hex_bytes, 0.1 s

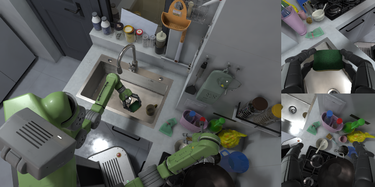R 294 1044 200, 10 95 29, 99 -11 1, 126, tips 18 -74 147, 18 74 147, -18 74 147, -18 -74 147. L -61 1283 469, 54 68 -50, -81 24 -54, 63, tips 19 40 147, 18 -39 147, -18 -39 146, -18 40 147. Camera 2217, -1 91 40, 100 1 0

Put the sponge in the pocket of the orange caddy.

80080080080080080000080080080080080080080080080080080080082A71477D8207888C580F800800800800800800800800800800800800
